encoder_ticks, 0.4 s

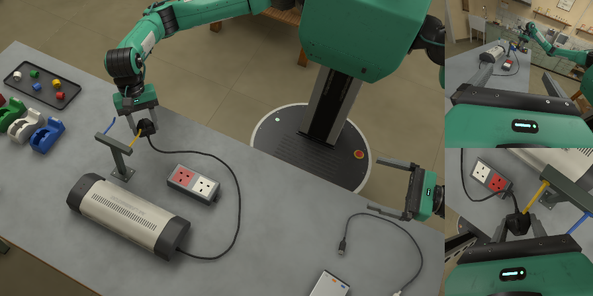R joints 58 56 -36 89 -96 98 -19, 642 -406 146, 18 31 -93, 71 -70 -10, 49. L joints 37 49 -17 105 128 -63 135, 574 210 261, 14 -99 -7, -98 -15 13, 110. Torso joints 559. Camera 1177 79 1141, -49 -22 -84, -46 89 4
2711,2680,1640,3066,951,3168,1829,49,2465,2600,1851,3247,3500,1334,3590,110,559

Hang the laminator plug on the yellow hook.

2721,2666,1633,3052,943,3170,1827,39,2465,2600,1851,3247,3500,1334,3589,110,559
